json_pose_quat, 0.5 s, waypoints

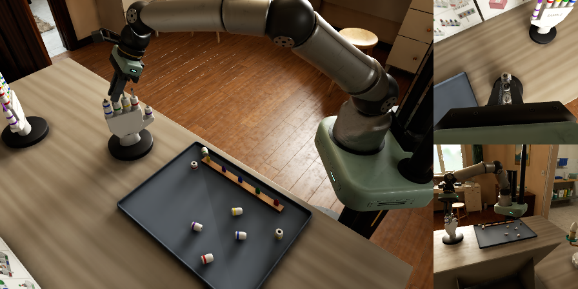R 750 -64 204, 47 20 -86, 39 -92 0, 17. Base. Camera 531 684 743, -6 -70 -71, -100 8 1
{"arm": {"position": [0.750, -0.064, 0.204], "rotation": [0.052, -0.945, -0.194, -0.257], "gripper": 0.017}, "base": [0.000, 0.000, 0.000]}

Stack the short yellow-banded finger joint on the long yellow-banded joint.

{"arm": {"position": [0.750, -0.064, 0.202], "gripper": 0.030}}
